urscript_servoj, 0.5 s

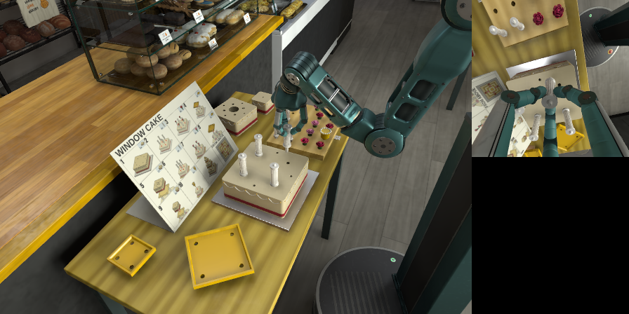R joints 19 8 124 -32 -102 -144, 387 -168 167, 0 -1 -100, -33 94 -1, 14, tips 0 -16 152, 13 7 152, -13 8 152. Torso joints 749. Base. Camera 442 666 782, 10 -75 -65, -100 -7 -7
servoj([0.3365, 0.1402, 2.1653, -0.5499, -1.7820, -2.5093])
rq_move(231)
set_thumb([0.000, -0.016, 0.152])
set_index([0.013, 0.007, 0.152])
set_middle([-0.013, 0.008, 0.152])
set_torso([0.749])
set_base([0.000, 0.000, 0.0000])

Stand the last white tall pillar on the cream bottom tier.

servoj([0.2223, 0.1055, 2.2031, -0.5980, -1.8302, -2.4386])
rq_move(255)
set_thumb([0.000, -0.007, 0.147])
set_index([0.001, 0.000, 0.145])
set_middle([-0.002, 0.000, 0.146])
